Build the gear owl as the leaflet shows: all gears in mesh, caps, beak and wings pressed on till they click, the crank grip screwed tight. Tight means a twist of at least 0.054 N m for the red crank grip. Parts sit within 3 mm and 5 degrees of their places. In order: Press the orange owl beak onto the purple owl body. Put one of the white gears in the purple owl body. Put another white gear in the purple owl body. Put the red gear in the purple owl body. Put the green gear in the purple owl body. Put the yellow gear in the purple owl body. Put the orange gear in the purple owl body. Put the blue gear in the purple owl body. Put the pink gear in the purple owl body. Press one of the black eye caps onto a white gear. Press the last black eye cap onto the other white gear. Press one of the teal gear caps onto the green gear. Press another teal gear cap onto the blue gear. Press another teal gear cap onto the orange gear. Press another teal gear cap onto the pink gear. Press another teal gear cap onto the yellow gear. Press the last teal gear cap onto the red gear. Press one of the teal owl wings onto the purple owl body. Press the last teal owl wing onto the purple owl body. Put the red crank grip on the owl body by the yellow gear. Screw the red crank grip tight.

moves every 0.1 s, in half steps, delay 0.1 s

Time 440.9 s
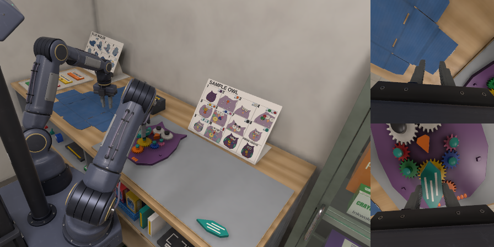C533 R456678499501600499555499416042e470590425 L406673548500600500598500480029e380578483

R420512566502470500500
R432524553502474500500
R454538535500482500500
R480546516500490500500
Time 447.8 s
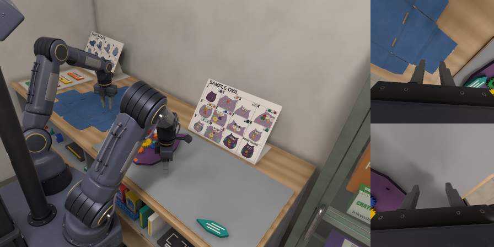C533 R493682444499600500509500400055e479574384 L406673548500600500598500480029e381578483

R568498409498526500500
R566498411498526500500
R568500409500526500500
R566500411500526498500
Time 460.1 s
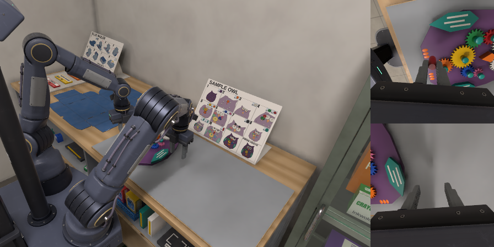C533 R506673456500600499580500439051e487579390 L443672488500600500580500560016e386568455

R536498466 L566500521500430498500e577524480
R516500484 L566500521500430498500
R505498494 L568502522500428498500
L566510521502428498500
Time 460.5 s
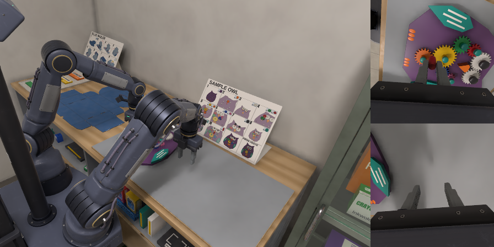C533 R513673450500600499580499440051e488579385 L457672492500600499541501591016e401572451

L558520519500432498500
L537532512500452500500
L513540506500476500500
L500530500
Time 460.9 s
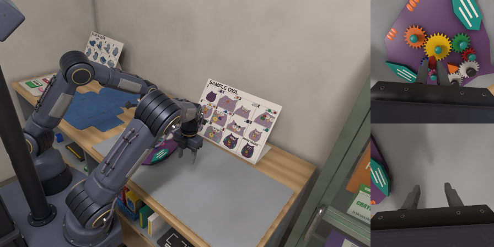C533 R513673450500600499580499440051e488579385 L468677495500600500501500600016e415580450

L498516500
L498504500
hold
hold
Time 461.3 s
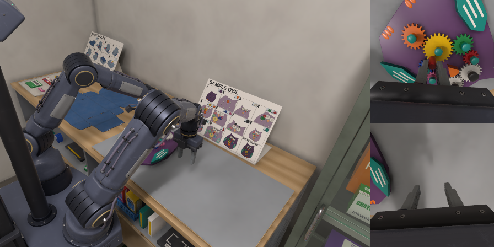C533 R513673450500600499580499439051e488579385 L468680496500600500500500600016e417581450

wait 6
L496498500
hold
hold
hold
L498502502
L498506502498500500500
L498510500
L498510500
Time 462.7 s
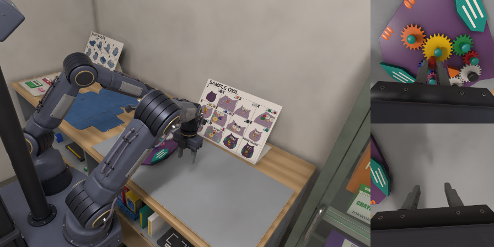C533 R513673450500600499580499439051e488579385 L467681496500600499500501600016e418582451

L498508500
hold
hold
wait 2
L498502500500548500500
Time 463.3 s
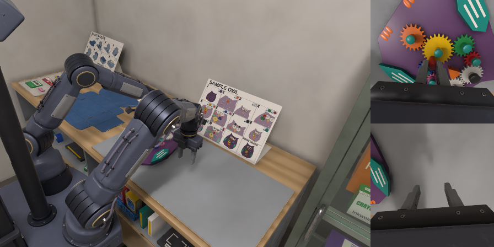C533 R513673450500600499580499439051e488579385 L468682496500600499500501600016e418582451

L498502500500596500500
L498502500500620500500
L498502500500622498500
L498502498500626498500
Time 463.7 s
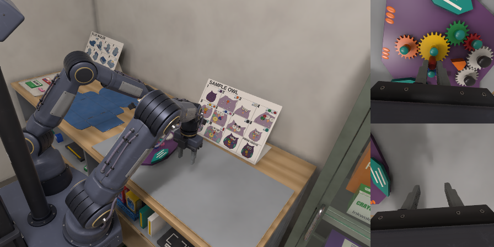C533 R513673450500600499580499439051e488579385 L468682496499600500551501586016e415581456

L496502498500626500500
L496502500500620500500
L496502500500620500500
L498502500500616500500
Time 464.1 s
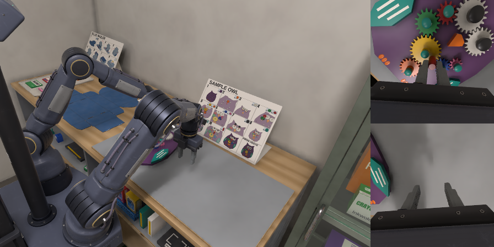C533 R513673450500600499580499439051e488579385 L467682496499600501599501516016e410580464

L498502500500618500500
L498502500500618500500
L498502500500616498500
L498500500500614498500
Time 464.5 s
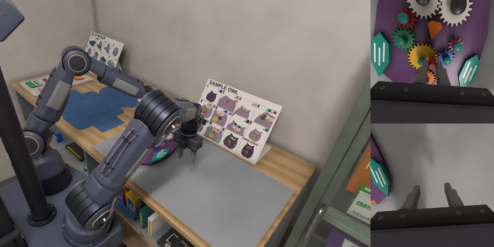C533 R513673450500600499580499439051e488579385 L467682496500600501579501438016e406581471

L498500502500616500500
L498500502500618500500
L498500500500616500500
L498500500502614498500
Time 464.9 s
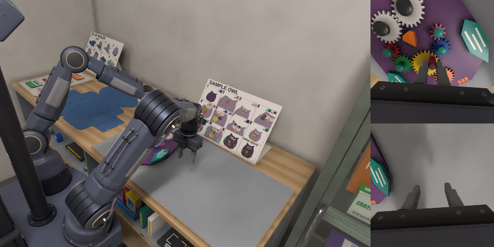C533 R513673450500600499580499439051e488579385 L467682496501600501508501400016e402582478

L498500500502616498500
L498500500500616500500
L500500500500616500500
L500500500500616500500
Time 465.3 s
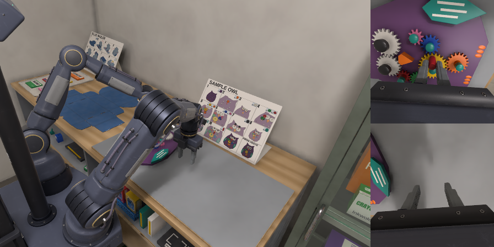C533 R513673450500600499580499439051e488579385 L467682496502600501433502426016e399585484

L500500500502614498500
L500500500502616498500
L500500500500608498500
L500500500500572500500
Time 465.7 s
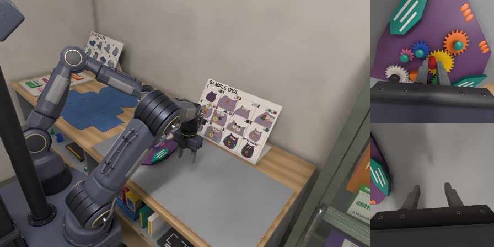C533 R513673450500600499580499439051e488579385 L467682496502600500400502498016e397588490

L498500500500528500500
hold
L498500498500500498500
hold
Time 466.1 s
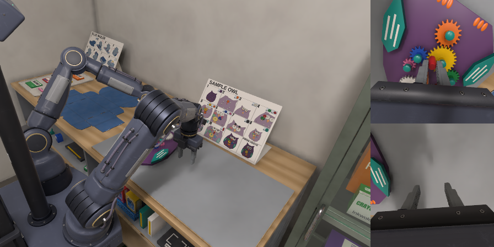C533 R513673450500600499580499439051e488579385 L467682496501600499404501530016e396590492

hold
L498500498500500500510
L498500500500500500509
hold
hold
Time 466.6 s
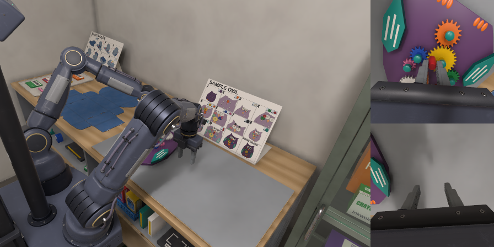C533 R513673450500600499580499439051e488579385 L467682496501600500405501530017e396590492

L498498498498492500500
L498498498498452500500
L498498498500406500500
L498498498500384500500
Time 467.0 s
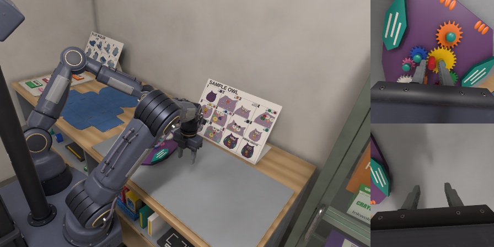C533 R513673450500600499580499439051e488579385 L467682496501600499401502517025e396589492

L498498498500378500500
L498500500500378500500
L498500500500378500500
L498498500500378500500
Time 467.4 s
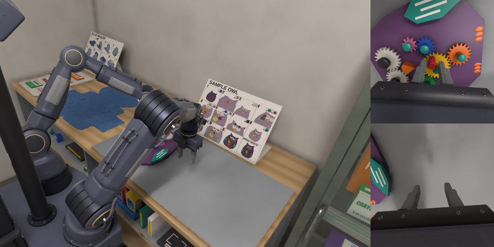C533 R513673450500600499580499439051e488579385 L467682496502600500423501437025e399585485

L498498498500378500500
L498498498498380500500
L498500498498378500500
L498500500500378500500
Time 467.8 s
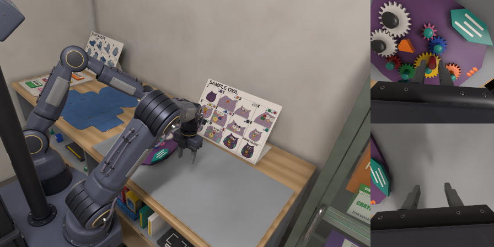C533 R513673450500600499580499439051e488579385 L467682496501600501498501400025e402583479

L498500498500380500500
L498498498500380498500
L498498500498378498500
L498498500498378500500
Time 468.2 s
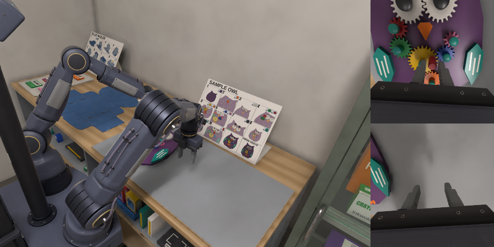C533 R513673450500600499580499439051e488579385 L467683496500600501575500434025e406581472

L498498500498378500500
L500500500500376500500
L498500500500378500500
L498498500500376500500
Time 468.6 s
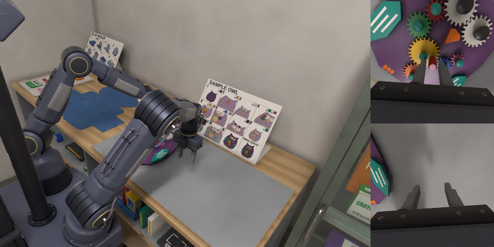C533 R513673450500600499580499439051e488579385 L467683496500600500599500515025e410580465

L498498500500380498500
L498498500500380498500
L498500498500378500500
L498500498500378500500
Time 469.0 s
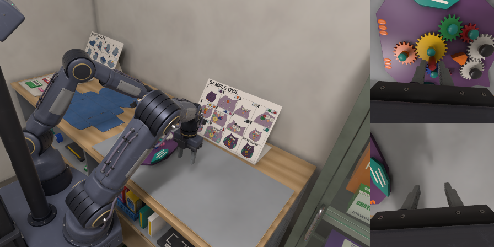C533 R513673450500600499580499439051e488579385 L467683496501600500552500586025e414581457

L498500500500388500475
L496498500500424498500
hold
L498498500500494500500
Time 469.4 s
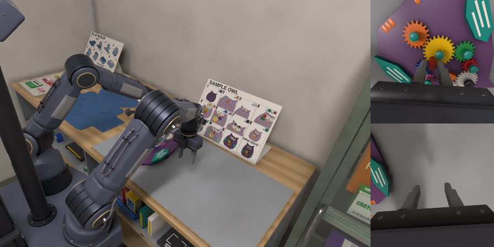C533 R513673450500600499580499439051e488579385 L467683496501600500480500598017e419582450

L498500500500508500500
L498500500500550500500
L498498500500594500500
L498498500500618500500
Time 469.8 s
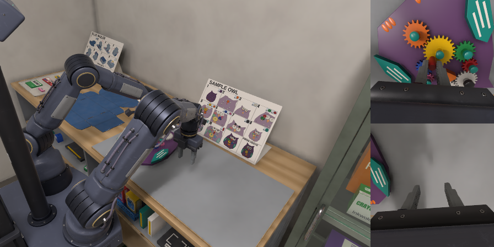C533 R513673450500600499580499439051e488579385 L467683496501600500490500600016e418582451

L498498500502620500500
L498498500502624500500
L498498500500622500500
L498500500500620500500
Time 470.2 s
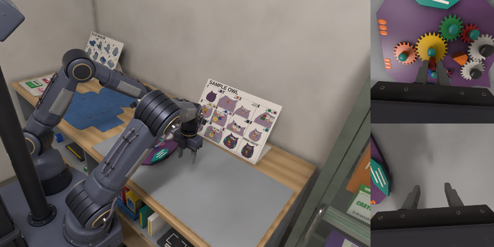C533 R513673450500600499580499439051e488579385 L467683496500600501569499572016e413580459

L498500500500620500500
L498500500500624500500
L498500500500622500500
L498500500500620500500
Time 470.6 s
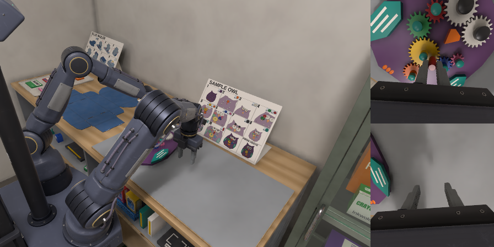C533 R513673450500600499580499439051e488579385 L467683496500600500600500493016e409580467

L498500498500622500500
L498500500500624500500
L498500500500624498500
L498500500500620498500
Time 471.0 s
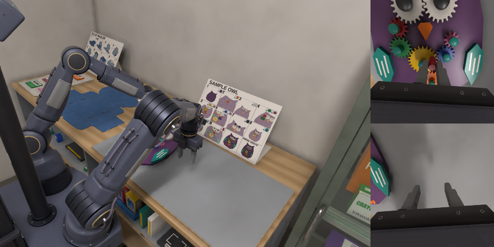C533 R513673450500600499580499439051e488579385 L467683496500600500559500420016e405582474

L498500498500620500500
L498500498500622500500
L500500500500622500500
L498500500502622500500
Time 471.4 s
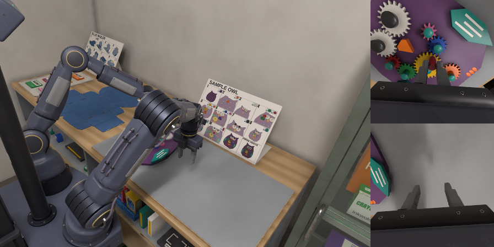C533 R513673450500600499580499439051e488579385 L467683496500600500477500403016e401584481

L498500500502620500500
L498500500500620500500
L498500500500624500500
L498500500500622498500
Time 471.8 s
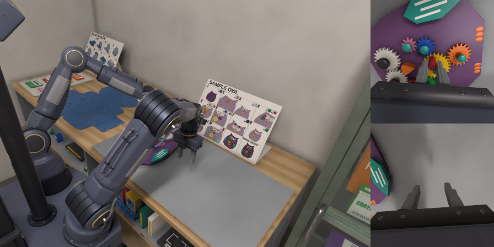C533 R513673450500600499580499439051e488579385 L467683496500600500411500455016e399587488

L498500500500614498500
L498500498500572500500
L498500498500528500500
hold
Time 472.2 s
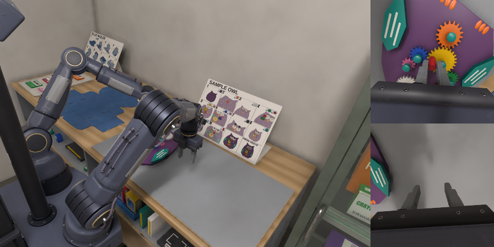C533 R513673450500600499580499439051e488579385 L467683496501600500404501527016e396590493

hold
L498500500500500500500
hold
L498500500500500500510
L498500500500500500509
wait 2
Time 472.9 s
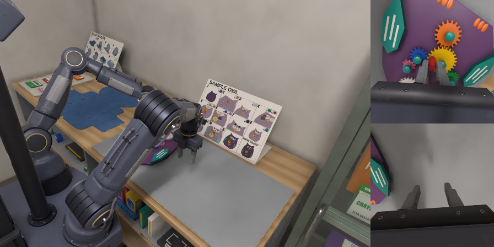C533 R513673450500600499580499439051e488579385 L467683496501600500404501529018e396590493

hold
hold
L498498498500474500500
L498498498500428500500
